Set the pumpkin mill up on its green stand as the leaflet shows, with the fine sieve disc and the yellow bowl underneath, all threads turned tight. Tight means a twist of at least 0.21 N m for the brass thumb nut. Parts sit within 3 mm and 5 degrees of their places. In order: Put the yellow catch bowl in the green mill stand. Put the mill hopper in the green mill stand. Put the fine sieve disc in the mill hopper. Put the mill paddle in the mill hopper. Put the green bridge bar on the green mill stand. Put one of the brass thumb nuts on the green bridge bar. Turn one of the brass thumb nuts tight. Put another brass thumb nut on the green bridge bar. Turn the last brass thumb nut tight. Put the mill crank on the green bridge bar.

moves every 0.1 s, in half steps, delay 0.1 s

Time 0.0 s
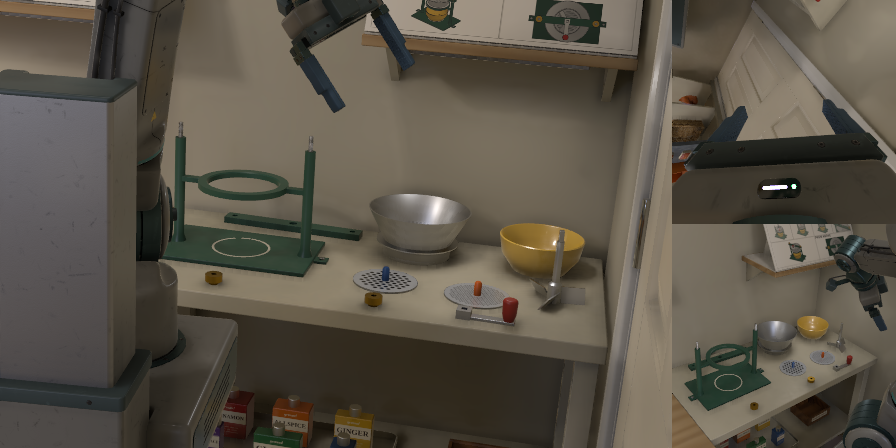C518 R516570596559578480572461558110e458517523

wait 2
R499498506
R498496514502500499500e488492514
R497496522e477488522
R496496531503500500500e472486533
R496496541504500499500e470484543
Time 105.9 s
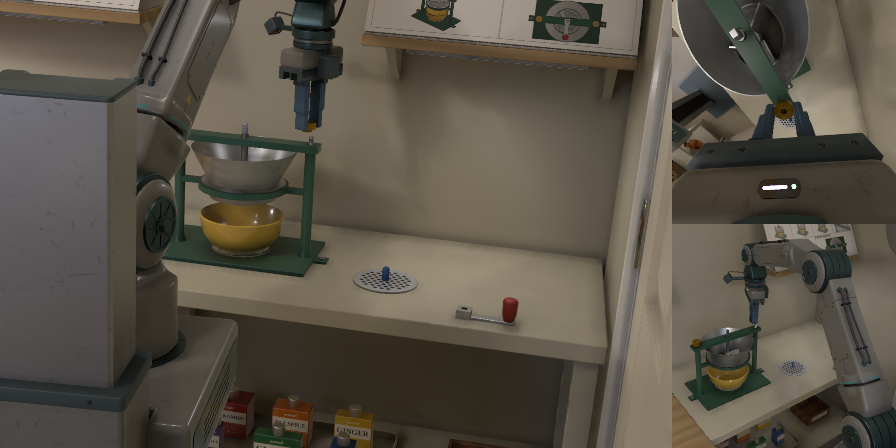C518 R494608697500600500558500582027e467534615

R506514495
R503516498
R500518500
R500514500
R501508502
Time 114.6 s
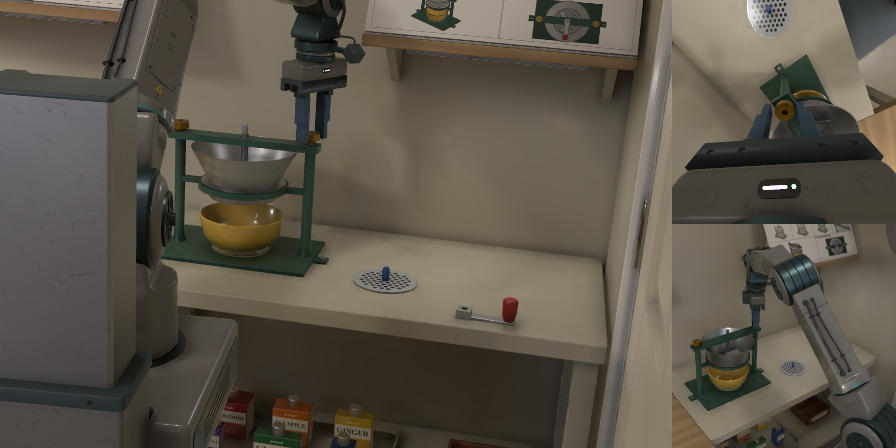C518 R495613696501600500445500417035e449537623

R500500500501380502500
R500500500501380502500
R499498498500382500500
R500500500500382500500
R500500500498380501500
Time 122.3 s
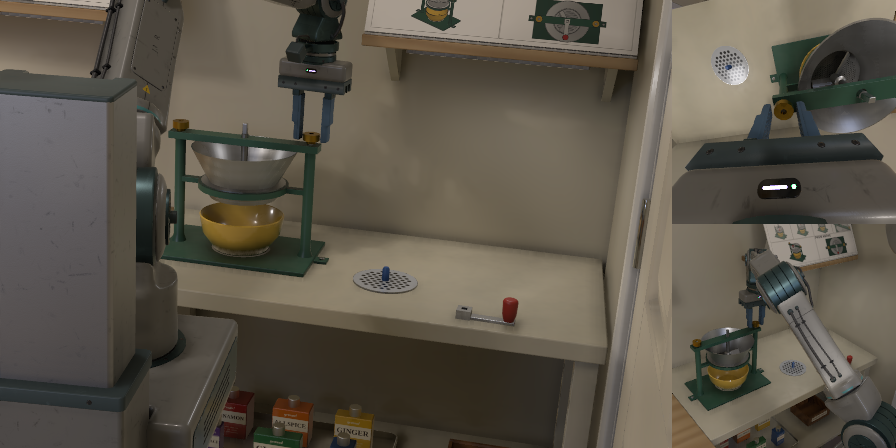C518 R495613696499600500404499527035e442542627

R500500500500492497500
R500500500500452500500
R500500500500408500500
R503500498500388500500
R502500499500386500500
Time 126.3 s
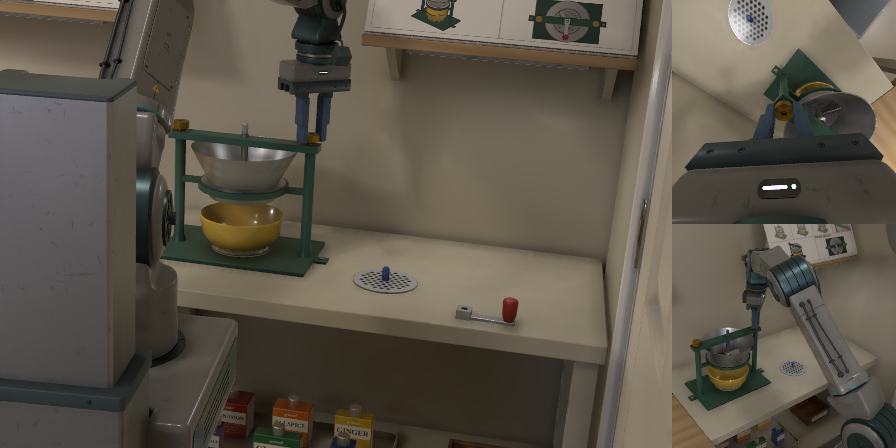C518 R495613696500600500411500454025e446538624

R500498503500612500500
R500498503500572500500
R500498503500528500510
hold
hold
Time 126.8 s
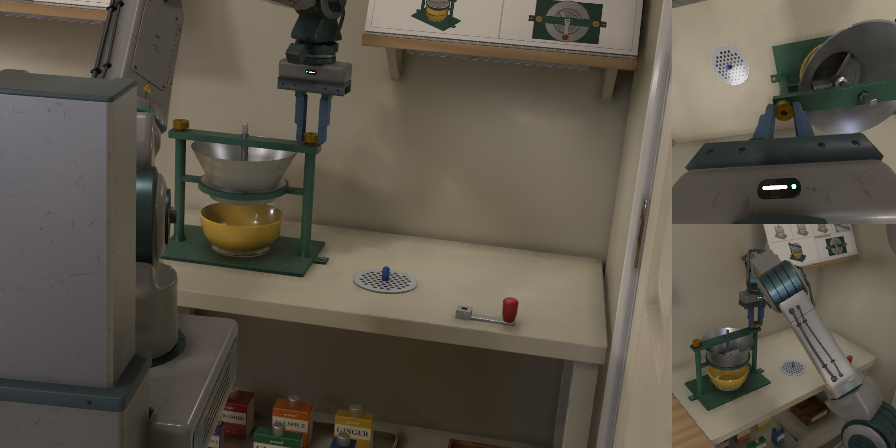C518 R495613696500600500404500527031e442541627

R500500500
hold
hold
R500500500500452500500
R500500500500402500500
R502500499500384500500e519490488
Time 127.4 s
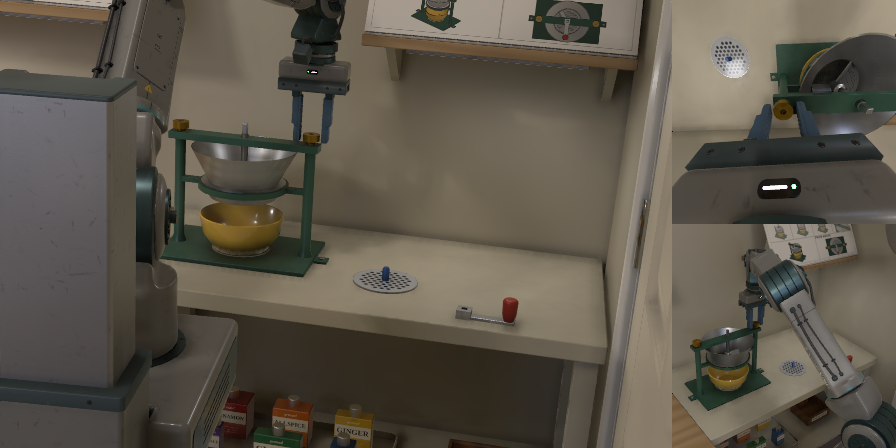C518 R495613697500600500400500503035e443541627

R502498499500384500500
R500500500500384500500
R500498500500384500500
R502500499500384500500
R500500500500384500500
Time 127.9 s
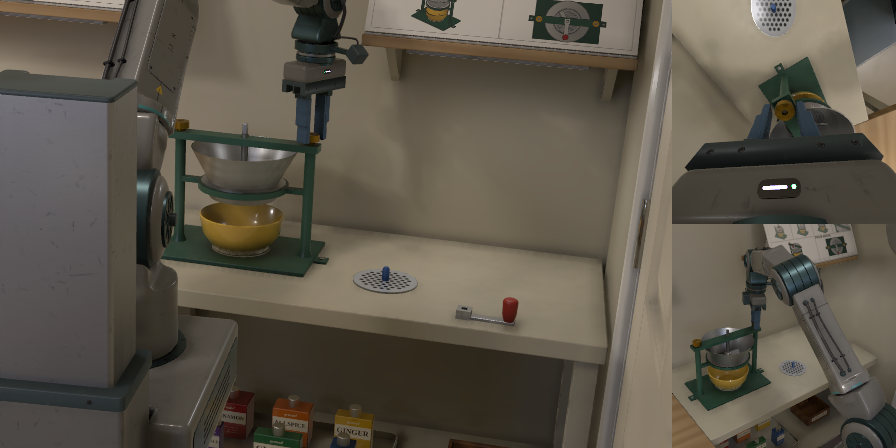C518 R495613696500600500451500413035e449538623

R500500500498386501500
R500500497498386501500
R500500500501384502500
R500500500501384502500
R500500500500384500500
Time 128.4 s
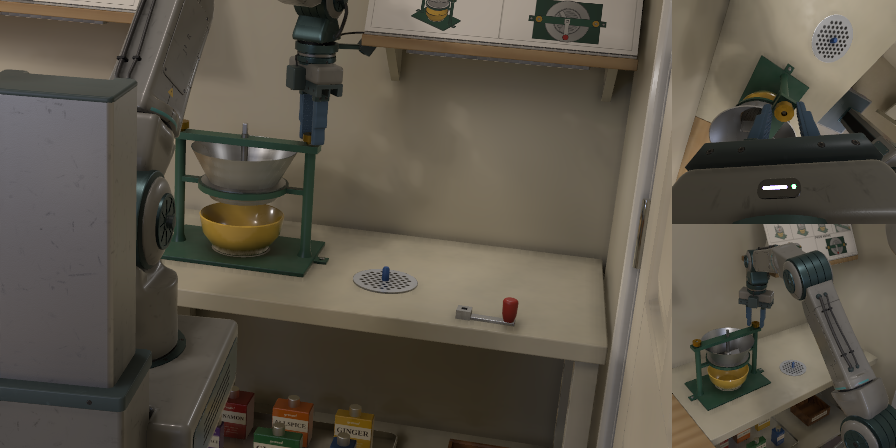C518 R495613696500600500555500416035e456535620

R500500500500384500500
R502500499500384500500
R502500499500384500500
R500500500498384501500
R499500498500392500465
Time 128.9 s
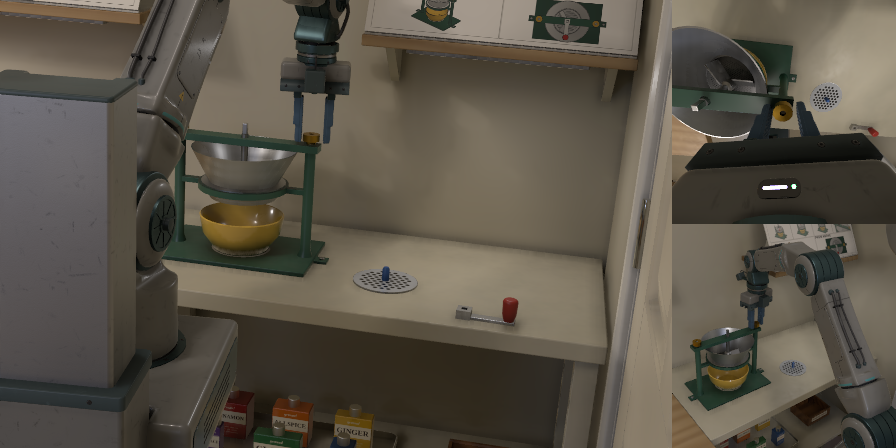C518 R496613696500600500599500510035e462534617

R502500499500434500500
R500498500500476500500
hold
R503498500500510500500
R503498500500550500500
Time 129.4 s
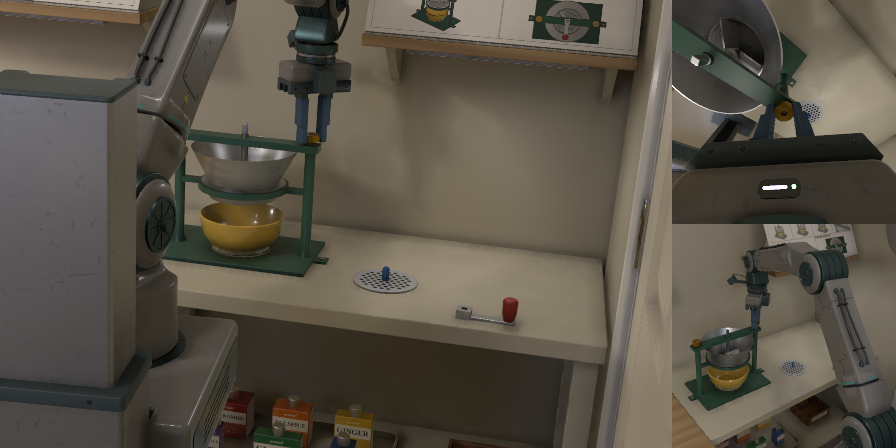C518 R495613696500600500587500549025e465534616

R503498500500594500500
R503498500500614500500
R502498499500618500500
R503498500499620498500
R501498502499620498500
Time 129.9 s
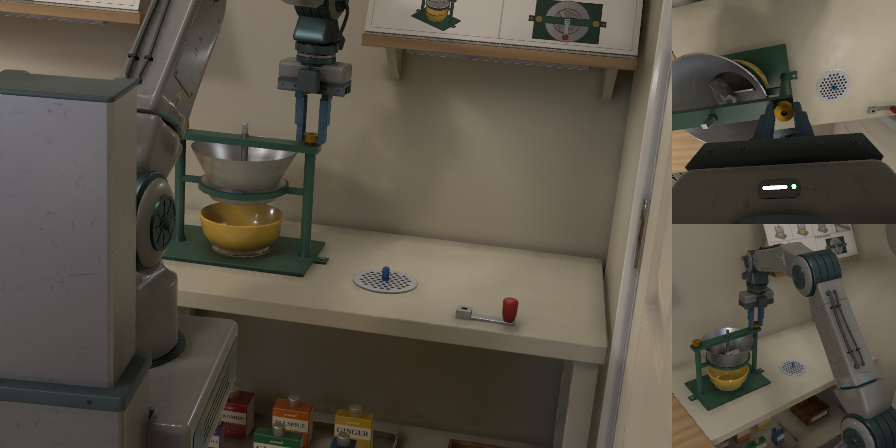C518 R495614696500600500593500463025e461534617

R501498502499618498500
R501498502499618498500
R501498502500618497500e468506514
R501498502500618497500
R501498502499618498500
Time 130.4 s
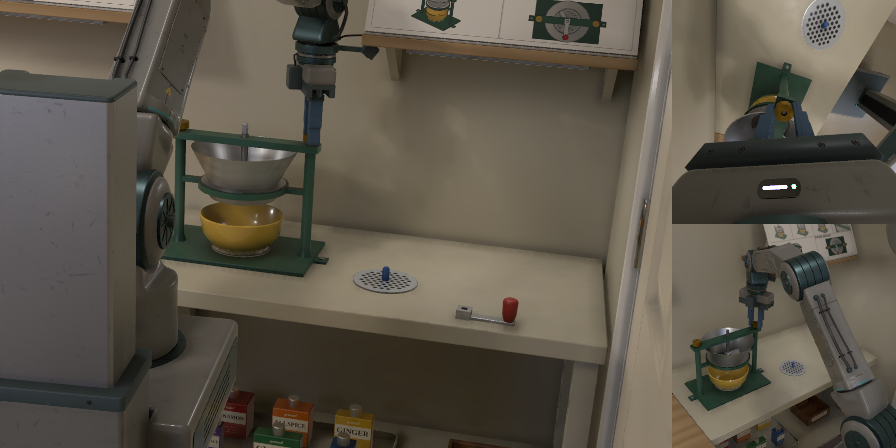C518 R495614696500600500510500400025e454536621

R501498502500618500500
R501498502500618500500
R501498502500618500500
R501498502499618498500
R500498503499618498500
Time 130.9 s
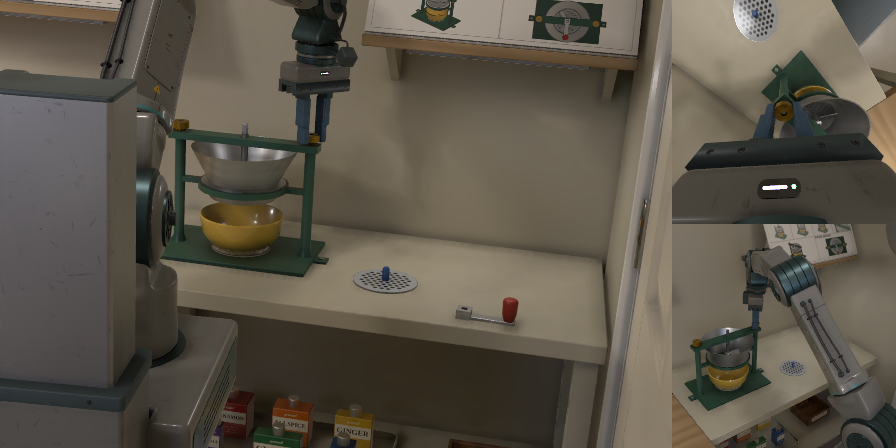C518 R495614696500600500416500445025e448538624

R500498503502618499500
R500498503502610499500
R500498503502568499500
R500498503500526497510
hold
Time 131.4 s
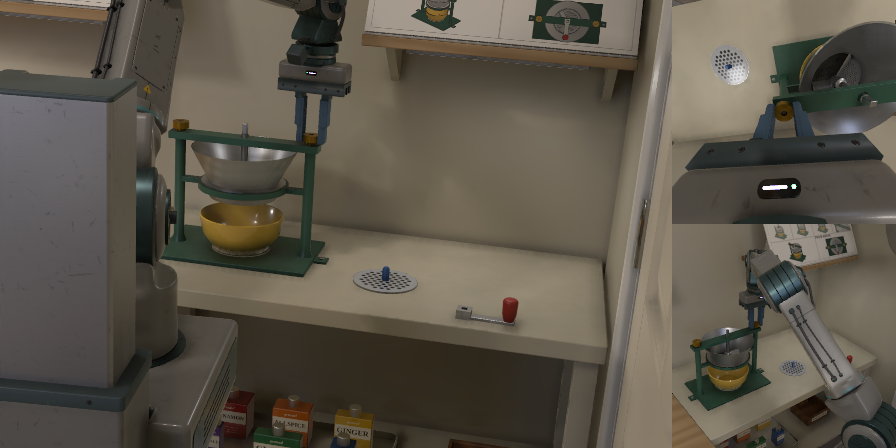C518 R495614696500600500404500526025e442541627

hold
hold
hold
hold
R500500500500492500500
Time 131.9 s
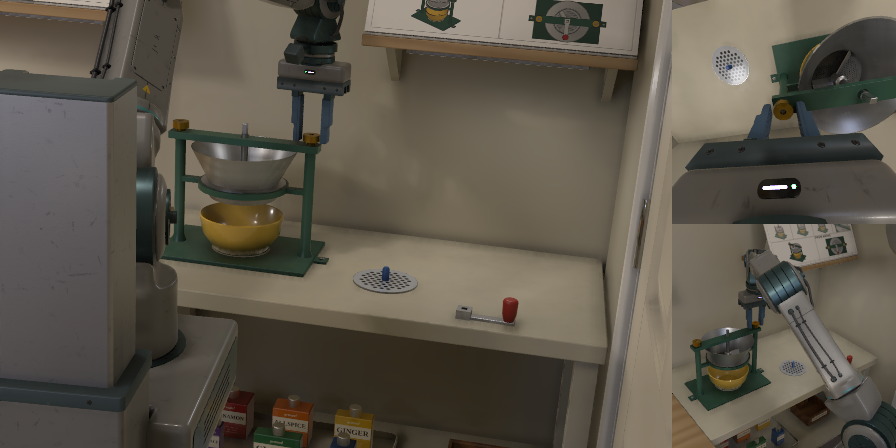C518 R495614697501600500404501527035e442541627

R502500499500450500500
R502500499500408500500
R502498499498388501500
R500498500498384501500
R500500500501384502500e520490490
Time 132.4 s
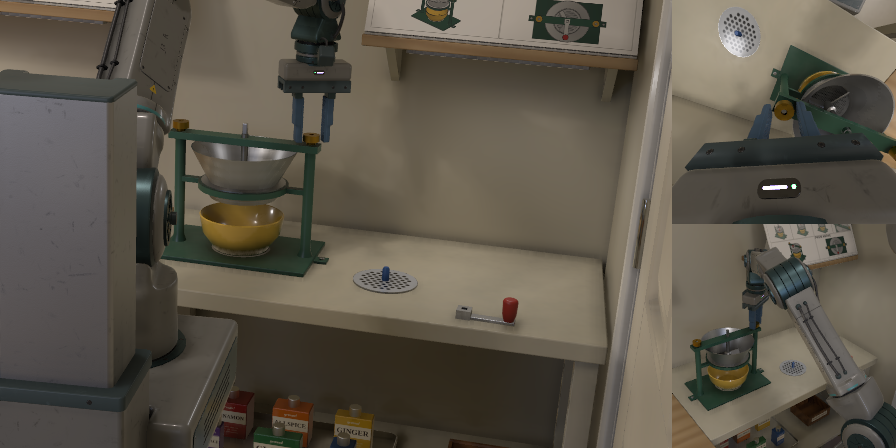C518 R495614696500600499408500460035e445539625

R500500500501384502500
R500500500500384500500
R502500499500384500500
R502500499500384500500
R500500500500384500500
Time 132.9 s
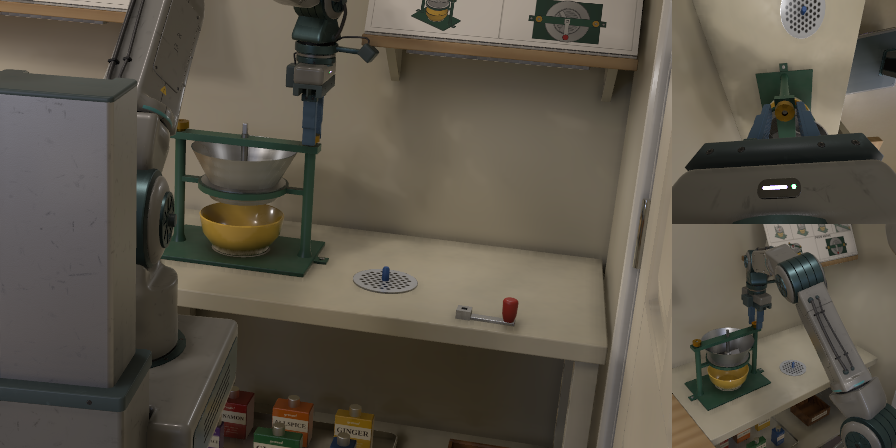C518 R495614696500600500493500400035e451536622

R500500500498386501500
R500498500498386501500
R502500499500384500500
R502500499500384500500
R500500500500384500500
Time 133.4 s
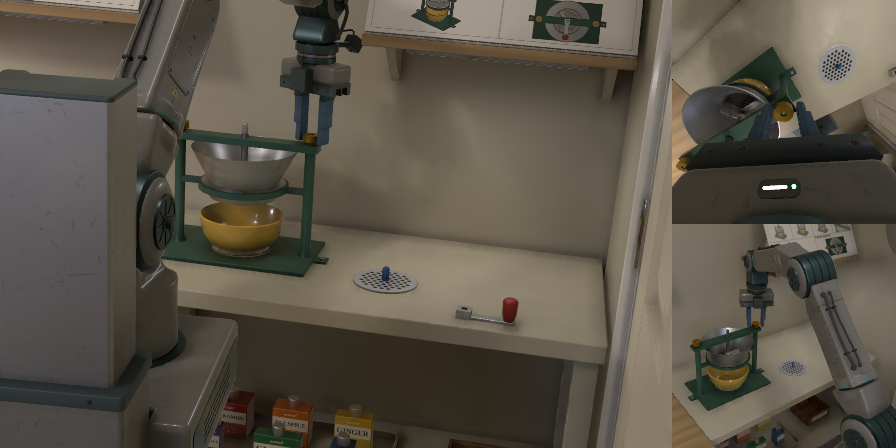C518 R496614696500600500585500447035e458535619

R500500500500384500500
R499500498500384500500
R500500497498392501500
R502500499498432501500
hold
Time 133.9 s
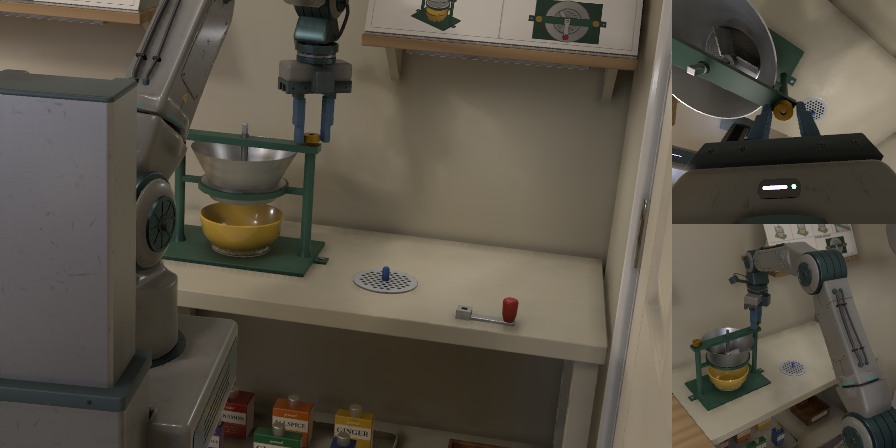C518 R496614696500600500589500545035e464534616

hold
hold
R500500500500500500494
hold
R500500500500500500494
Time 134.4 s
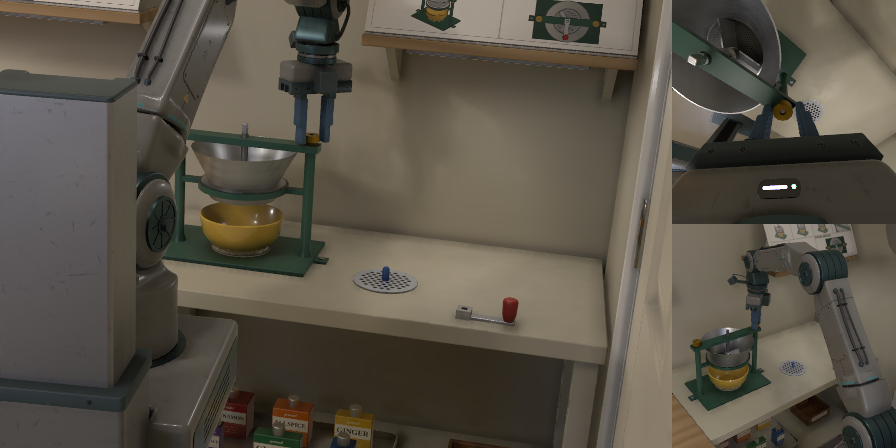C518 R496614696500600500587500549029e465534616

R500500500500500500494
R501500502500500500494
hold
R501500502502524499500
R501500502502566499494
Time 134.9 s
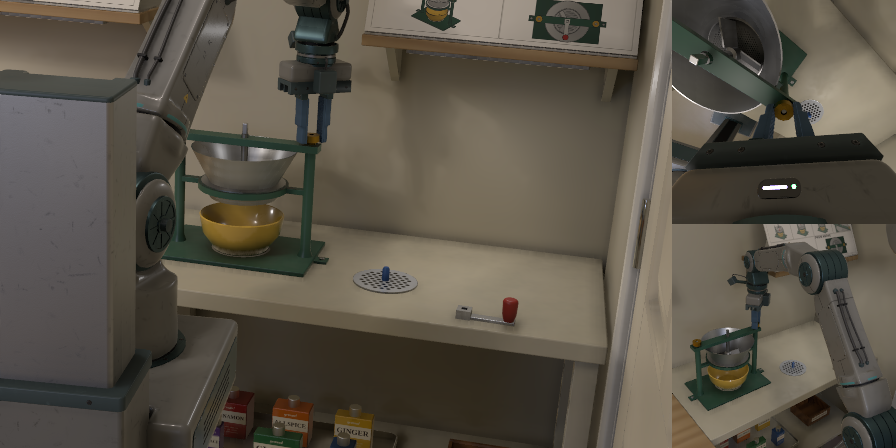C518 R495614696500600499588500547025e465534616

R501500502500596500500
R501500502500606500500
R501500502502608499500
R502500503502608499500
R502500503500606500500
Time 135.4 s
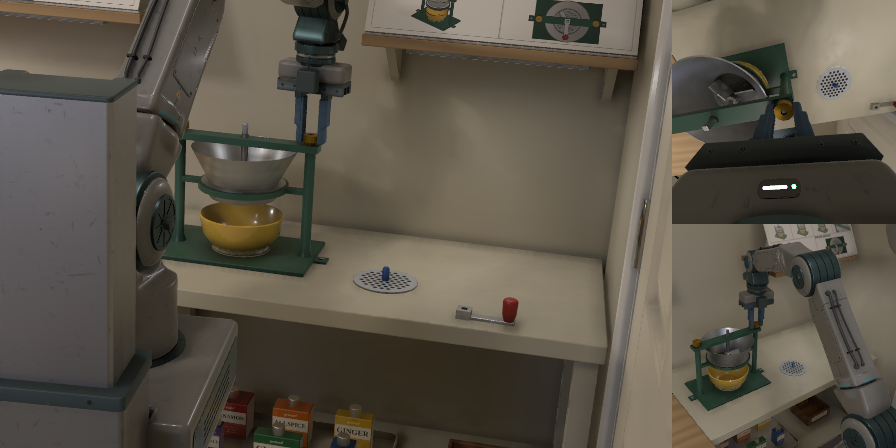C518 R495614696500600500592500461025e460534618

R502500503499606498500
R502500503500608497500
R504500502500608497500
R504500502500606497500
R504500502499606498500
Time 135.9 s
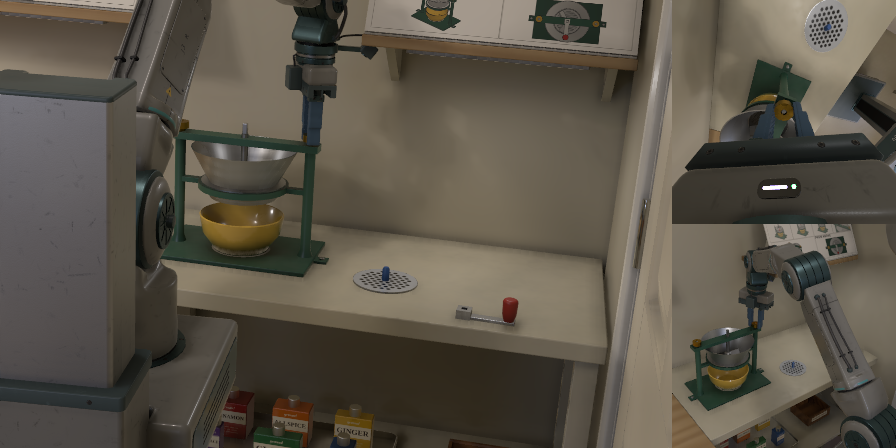C518 R495614696500600500518500402025e455536620

R503500500499608498500
R503500500500608497500
R503500500499596498500e472510513
R503498500499576498500
R503498500499556498500
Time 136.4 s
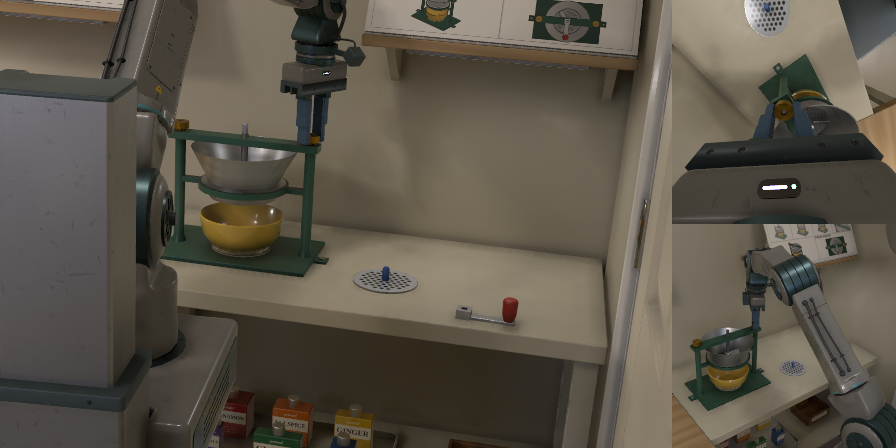C518 R495614696500600500431500428025e449538623

R503498500500544500500
R503498500500530500500
R503498500500514500500
hold
hold
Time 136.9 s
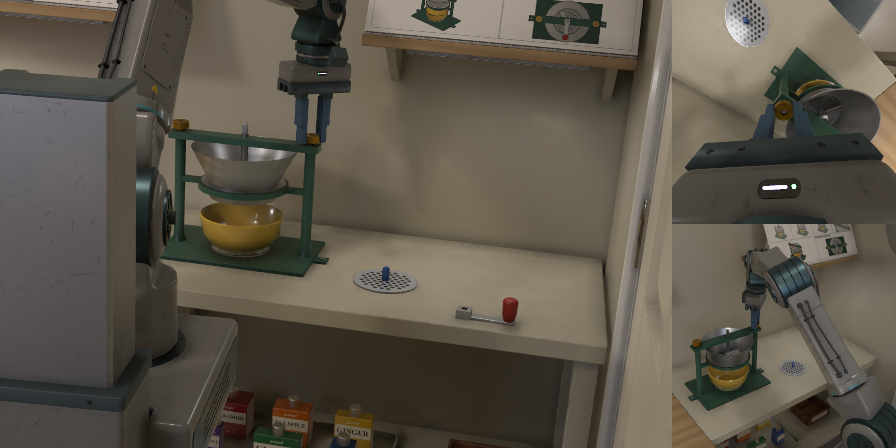C518 R495614696500600500413500450025e446539625

R502498499500544500500
R502498499499580498500
R500498500499558498500
R500498500502522499500
hold
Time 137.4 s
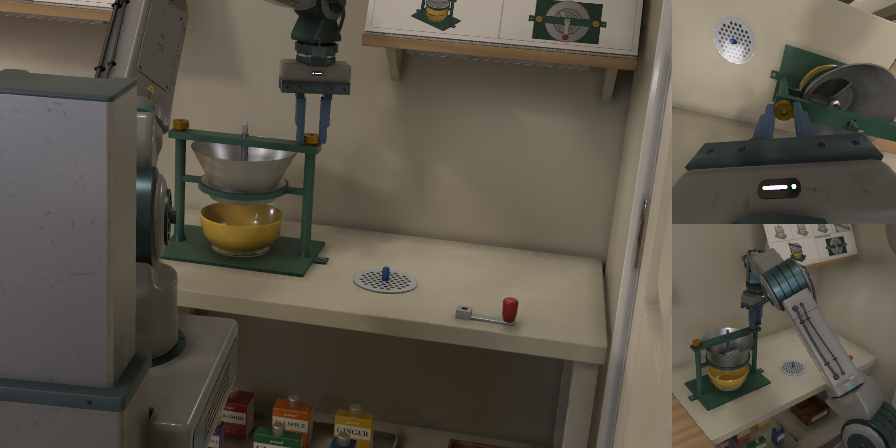C518 R495614696500600500401500485025e444540626

hold
hold
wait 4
R500496500500514500500
R500496500500524500500
R500498500500520500500
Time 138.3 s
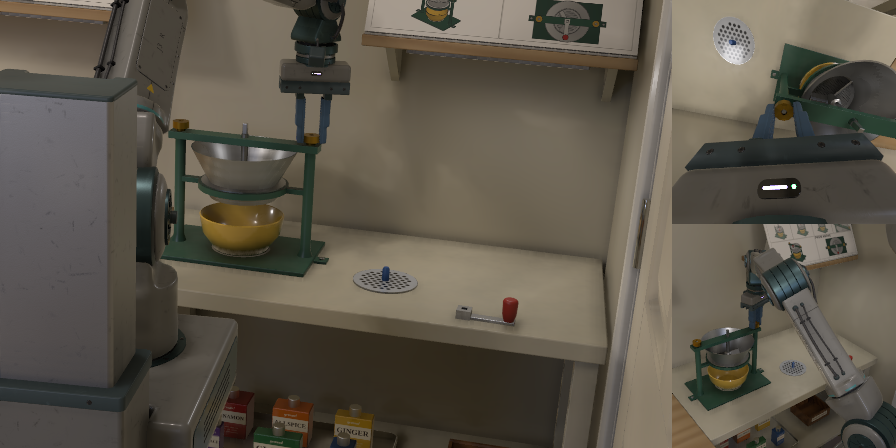C518 R495614696500600500401500489026e444540626

R500498500500510500504
hold
hold
hold
hold
R500498500500516500500
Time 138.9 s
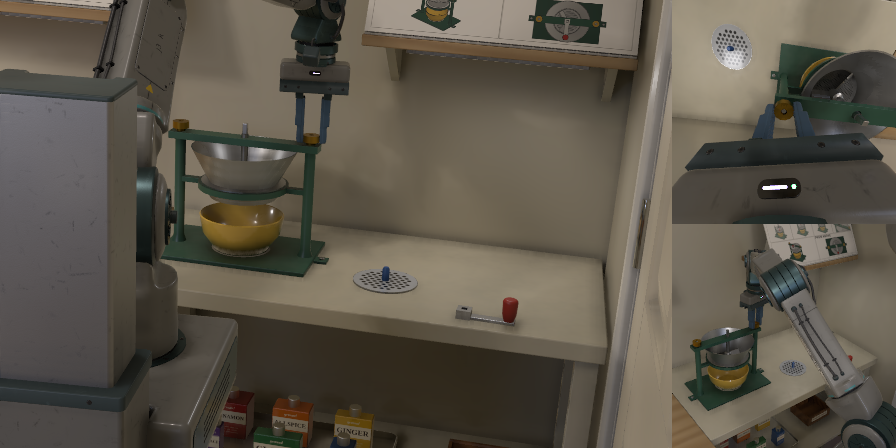C518 R495614697500600500400500497026e443540626

R500498500500528500500
R499498498500522500500
hold
R499498498
hold
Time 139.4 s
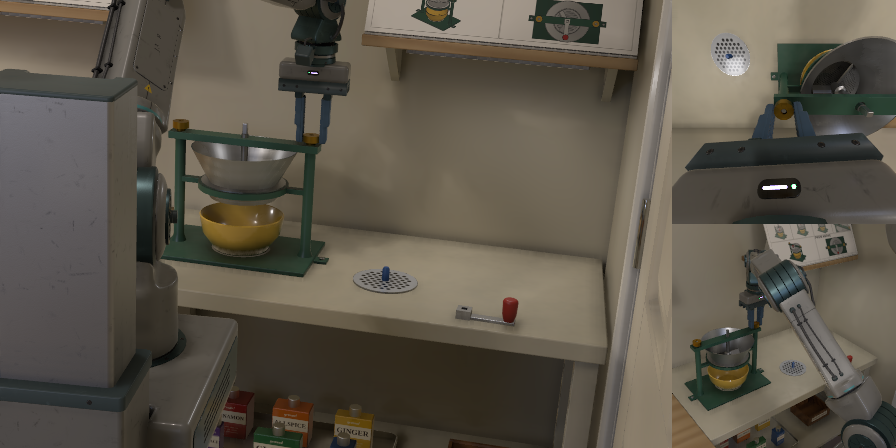C518 R495614697500600500401500510027e443541627

R499498498500506500500
R499498498500522500500
R500498500500536500500
R500498500500528500504
hold
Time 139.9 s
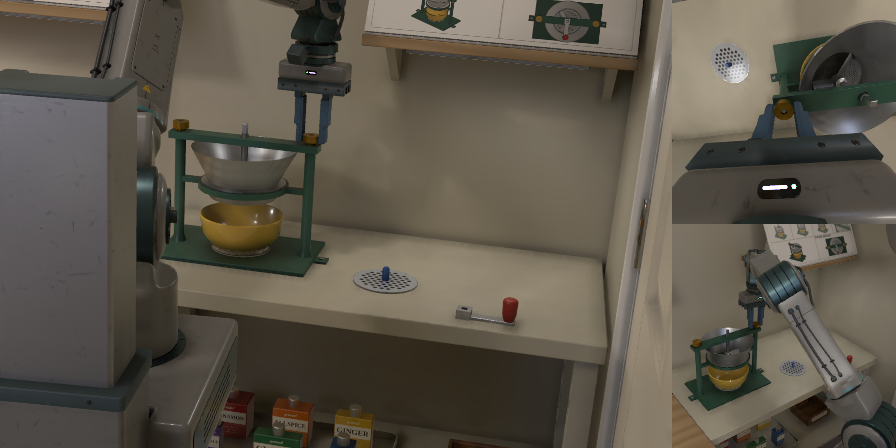C518 R495614697500600500404500526027e442541627

hold
hold
hold
R499498498500500500510
R499498498500500500508
R500500500
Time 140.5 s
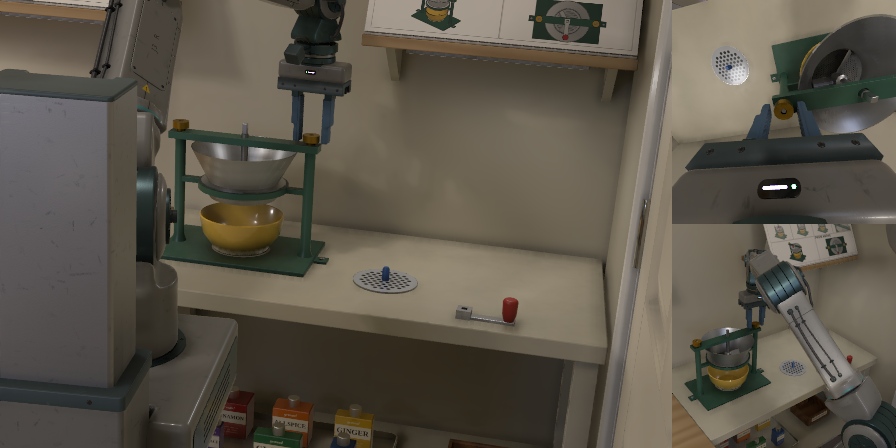C518 R495613697500600500404500528037e441541627

hold
R500500500498474501500
R500500500498426501500
R502500499500392500500
R502500499500382500500
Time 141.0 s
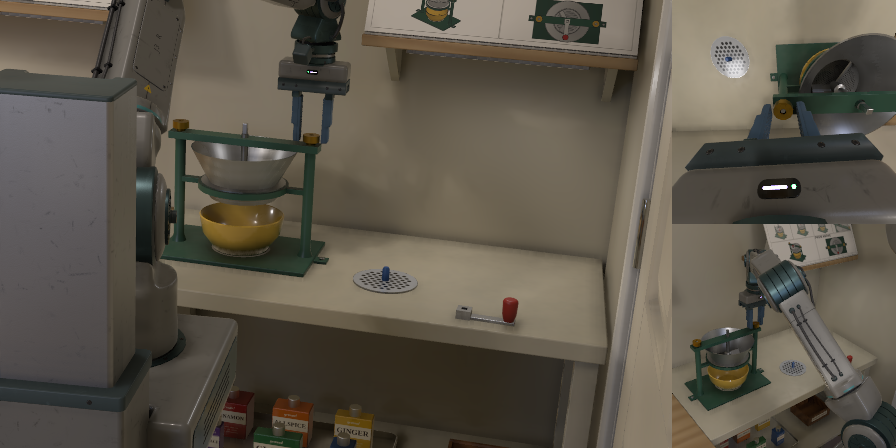C518 R495614697500600500400500503035e443541627

R500498500500382500500
R500500500500382500500
R502500499500380500500
R502500499500380500500
R500500500500382503500
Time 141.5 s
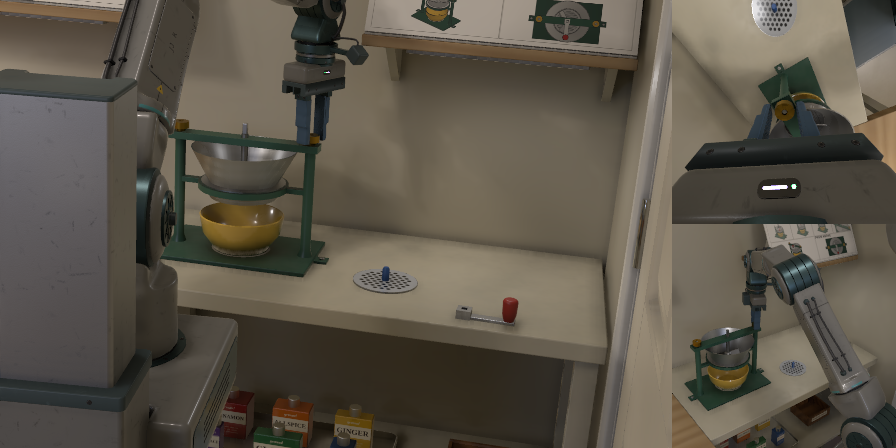C518 R495614696501600500453500412035e450537623

R500500500500382503500
R500500500500380500500
R500498500500380500500
R499498498500380500500
R502500499500382500500e518498491
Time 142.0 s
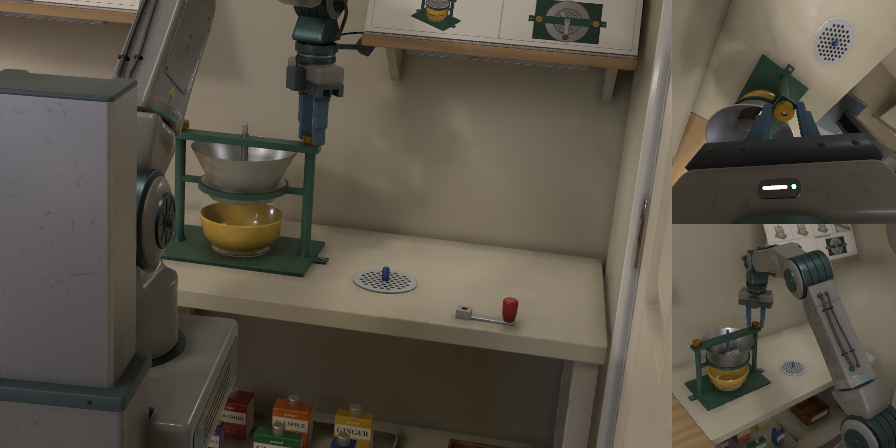C518 R495613696500600500559500419035e457535619

R502500499500408500500
R500500500500456500500
hold
R500500500500500500500
hold
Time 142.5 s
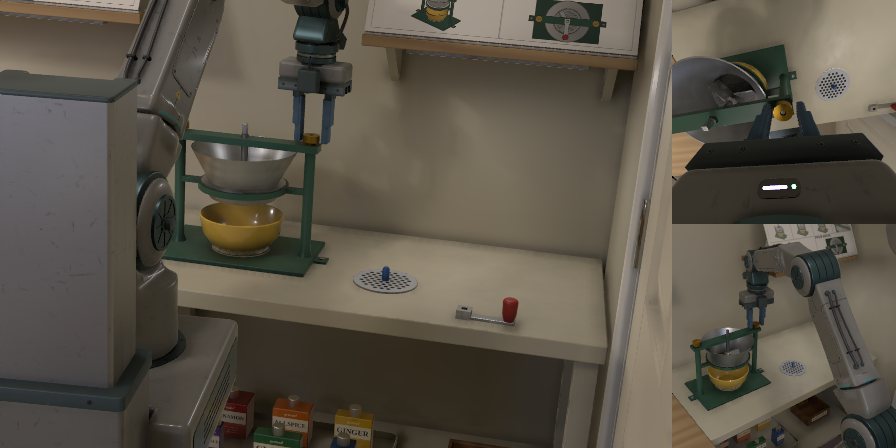C518 R495613696500600500596500471035e460534618

R500500500498500501494
hold
R500500500500500500494
hold
R502500499
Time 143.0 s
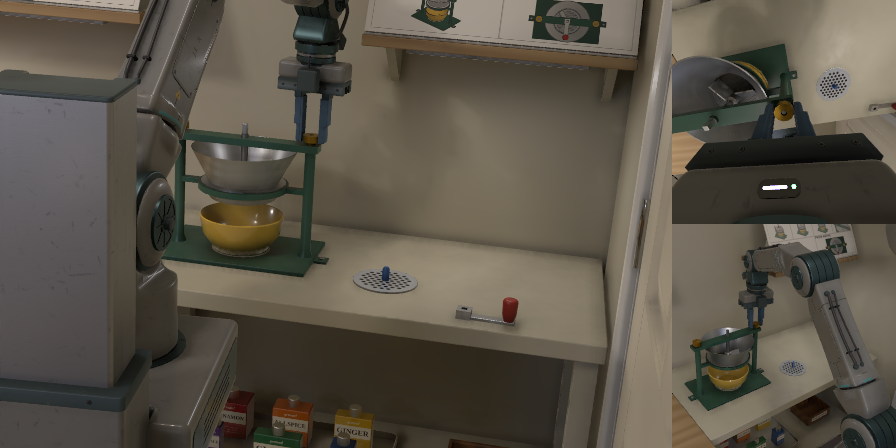C518 R495613696500600500596500471027e460535618

hold
R502500499500512500494
R502500499500534500500
R500500500500548500500
R500500500502546499500
R500500500502530499500
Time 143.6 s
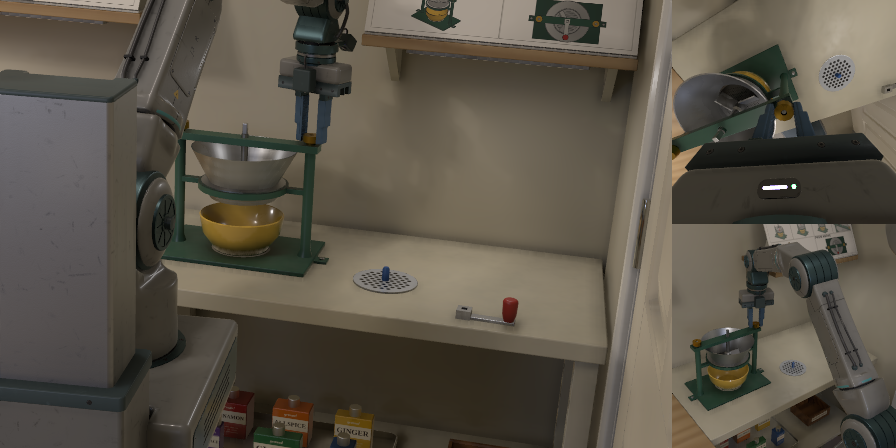C518 R495613696500600500586500448026e459535618

R502500499500514500504
hold
hold
R501500502500514500500
R501500502500524500500
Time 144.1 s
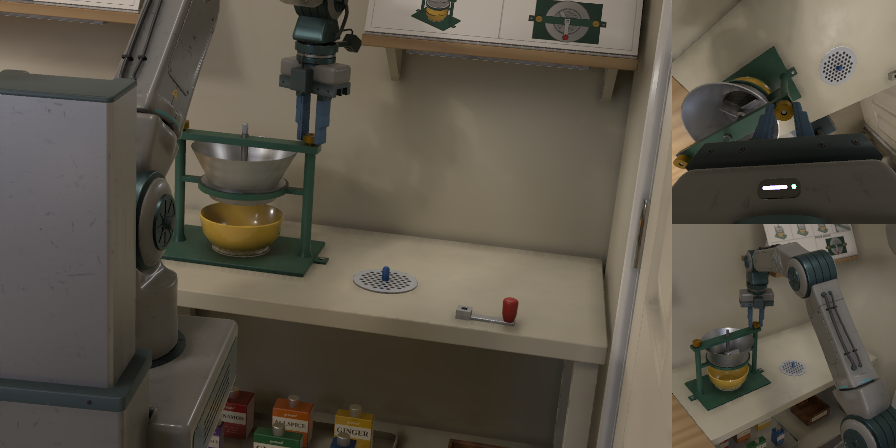C518 R495613696500600500580500440025e458535619

R500500500499518498500
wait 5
R500502497
hold
hold
R500502497500526500500
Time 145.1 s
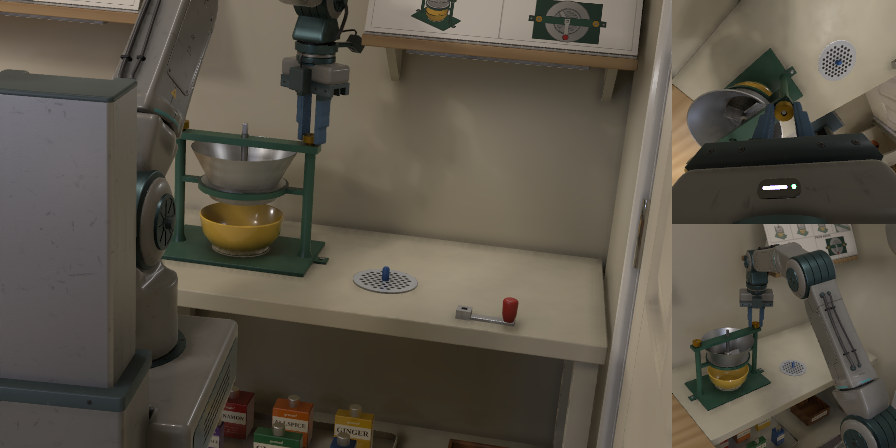C518 R495613696500600500574500433026e457535619

R499502498500548500500
R500502500500538500504
hold
hold
hold
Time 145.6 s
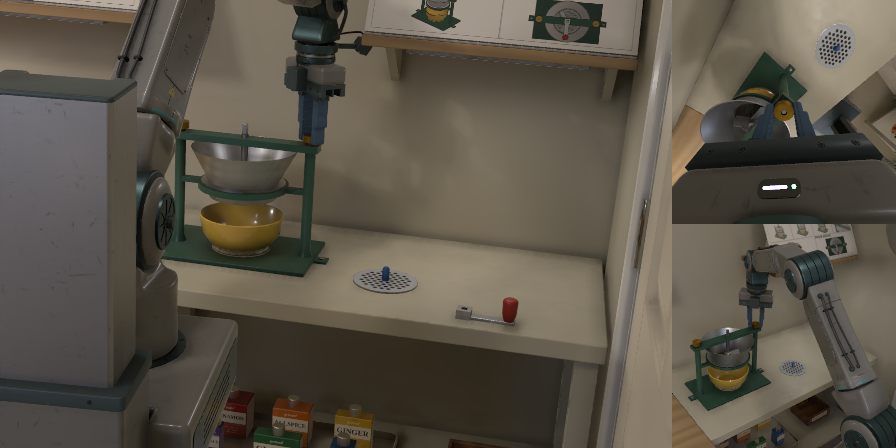C518 R495614696500600500557500418027e456535619

hold
R500502500500522500500
R500502500500540500500
R500502500500532500500
hold
hold
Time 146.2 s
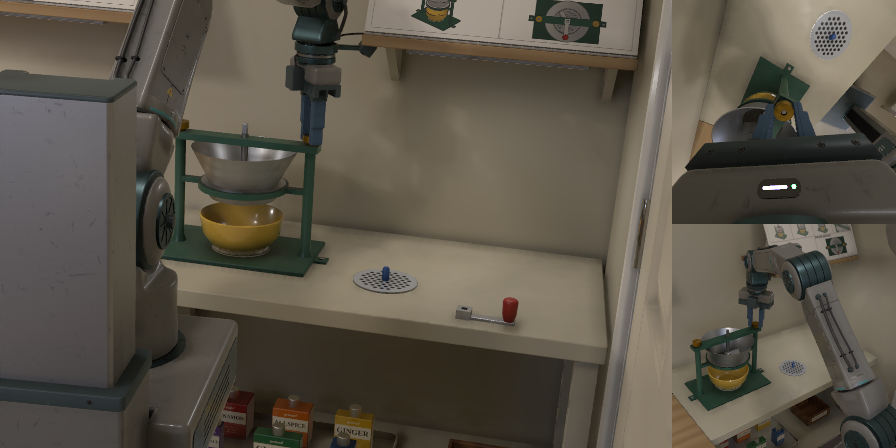C518 R495614696500600500540500408027e455535620

R500500500500542500500
R500500500500578500500
R500500500500558500500
R500500500500522500500
hold
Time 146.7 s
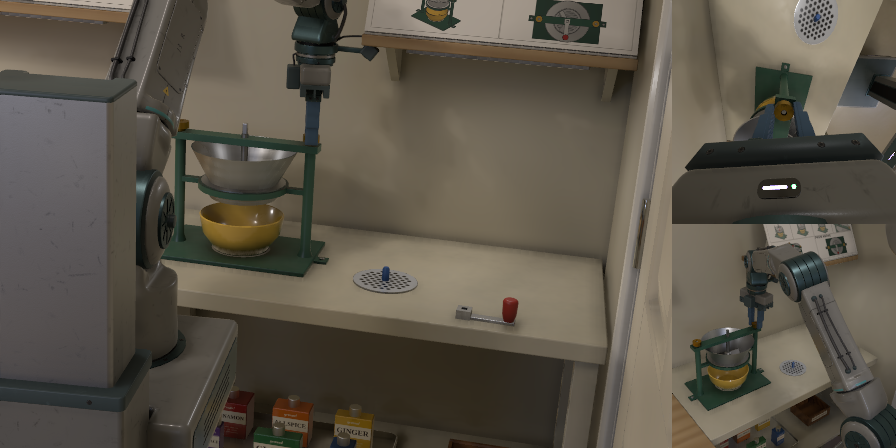C518 R495614696500600500504500400026e453536621

hold
R500500500500514500500
R500500500500524500500
R500500500500518500500
hold
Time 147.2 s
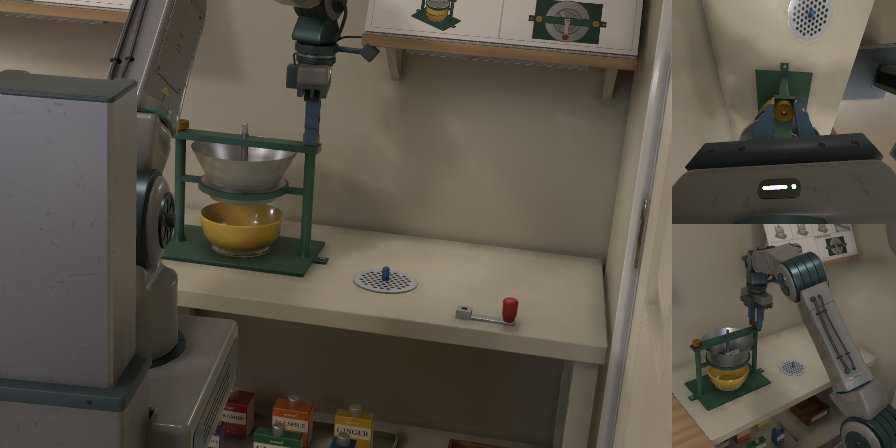C518 R495614696500600500493500400027e452536621

hold
R500500500500518500500
R500500500500532500500
R500500500500524500500
hold
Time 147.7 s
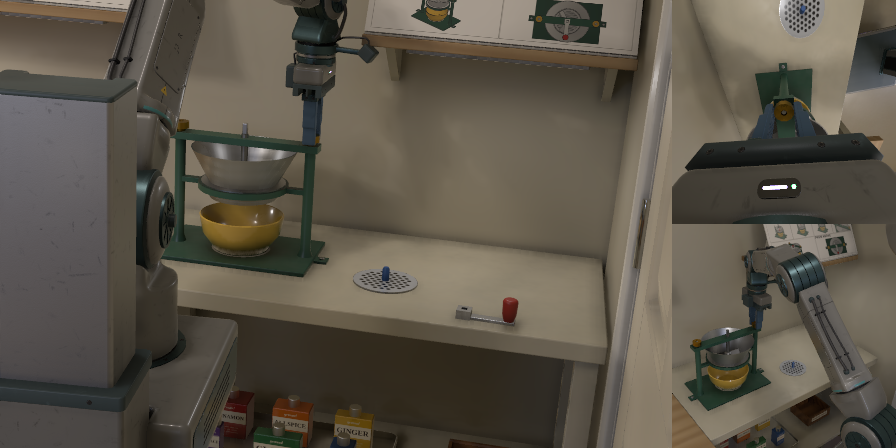C518 R495614696500600500479500402027e452536622

hold
R500500500500526500500
R500500500500548500500
R498500501500536500500
R498500501500514500500
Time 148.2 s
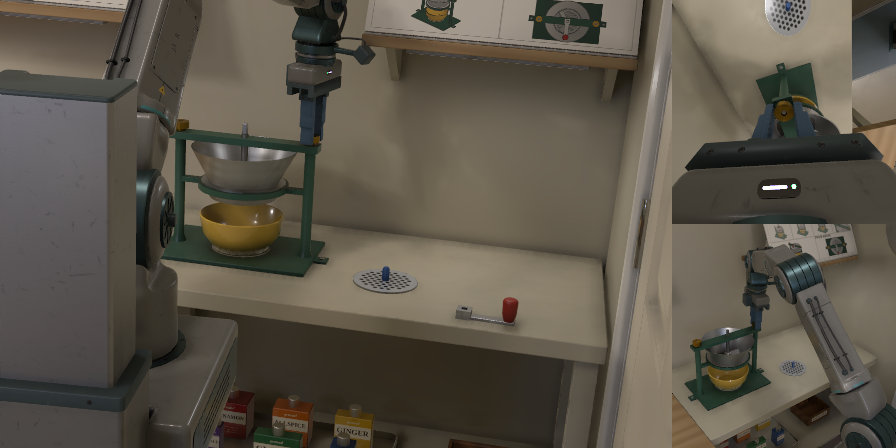C518 R495614696500600500458500409027e450537622

hold
hold
R501500502500542500500
R501500502500578500500
R498500501500558500504
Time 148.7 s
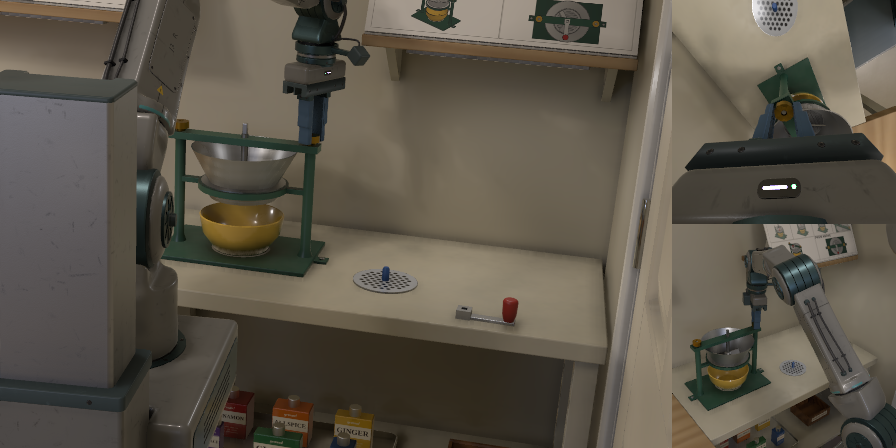C518 R495614696500600500438500422026e449537623

R501500502500522500504
hold
hold
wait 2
R500500500500518500500
R500500500500532500500
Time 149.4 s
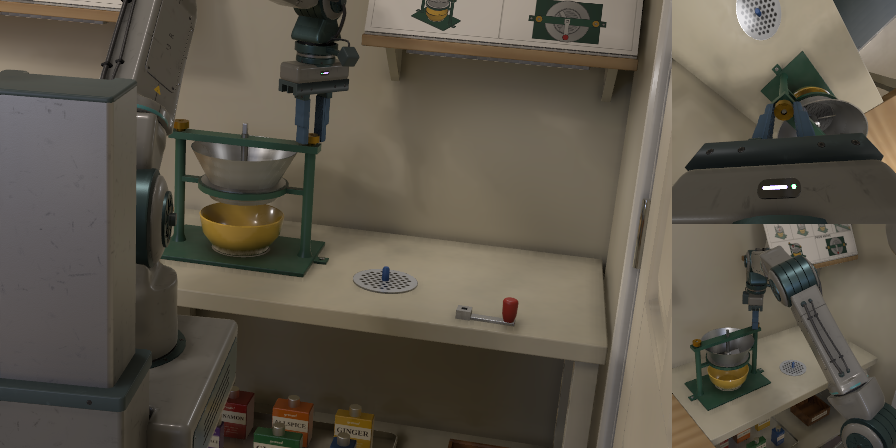C518 R495614696500600500425500434027e448538624

R500500500500524500500
hold
hold
R500500500499522498500
R500500500499540498500
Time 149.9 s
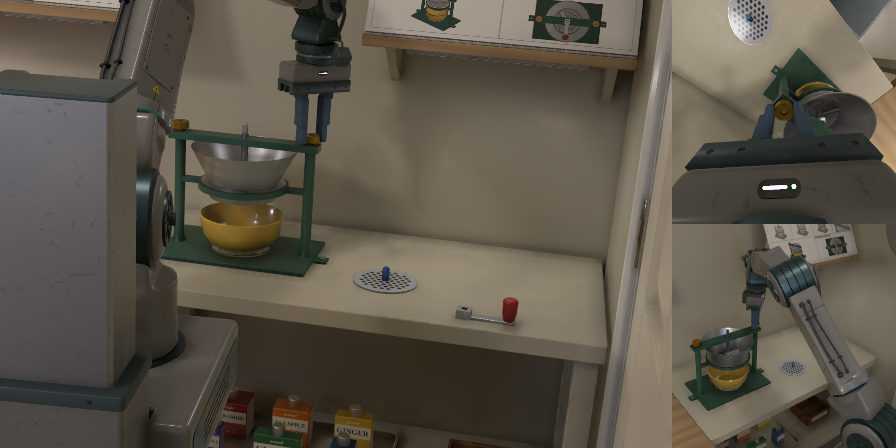C518 R495614696500600500416500446027e447538624

R500500500500530500500
hold
hold
R500500500500544500500
R500500500500580500500
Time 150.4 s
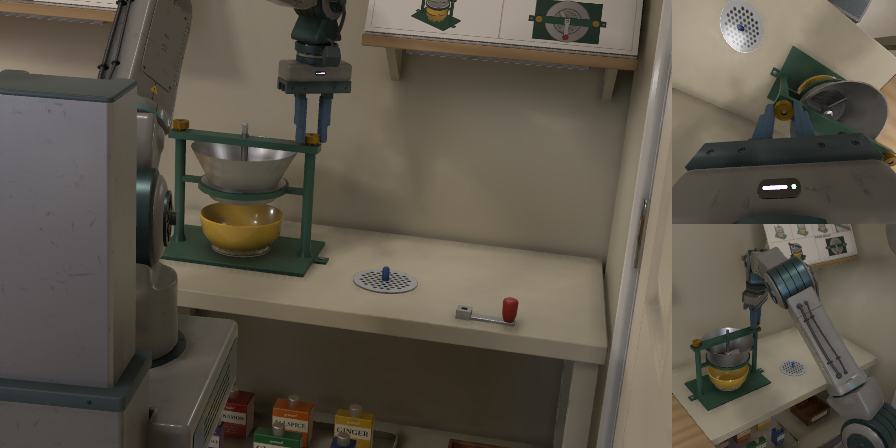C518 R495614696500600500406500465027e446539625

R500500503502558499500
hold
R500500500500504500500
hold
R500500500500506500500
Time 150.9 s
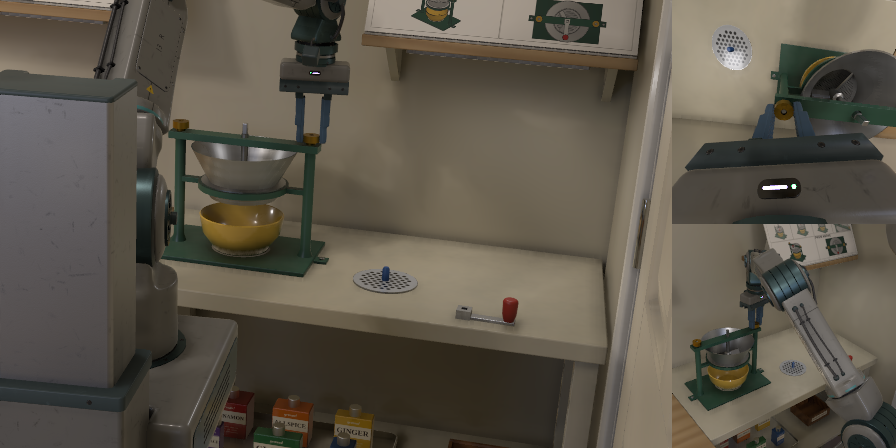C518 R495614696500600500400500498026e444540626

R500500500500520500500
R500500500500532500500
R500500500500524500500
hold
hold
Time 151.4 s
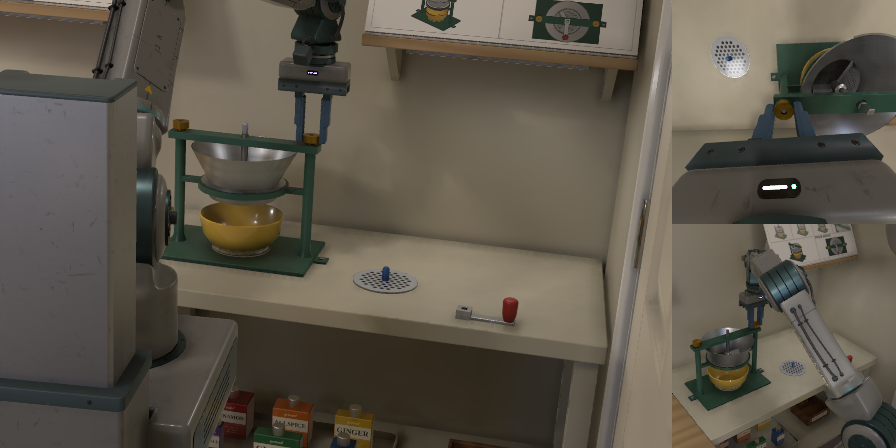C518 R495614697500600500401500514027e443541627

R499500498500522500500
R499500498500538500500
R500500500500528500500
hold
hold
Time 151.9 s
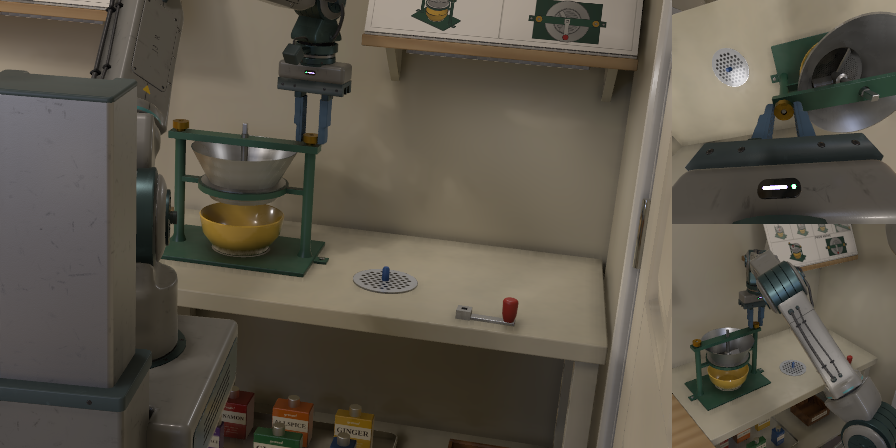C518 R495614696500600500405500531027e442541627

R500500500500502500510
R498500501500502500508
hold
hold
R502500499500492500500
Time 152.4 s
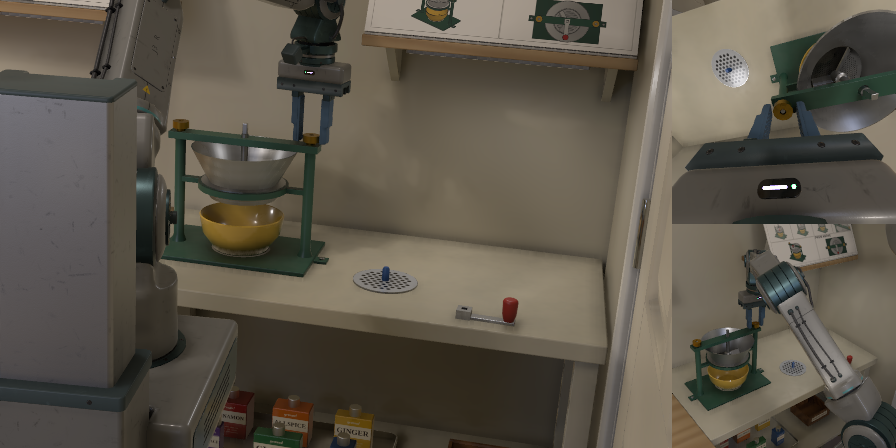C518 R495614697500600500405500532035e442542627

R502500499500450500500e505496496
R500500497500406500500
R499500498500384500500
R502500499500380500500
R503500500500380500500
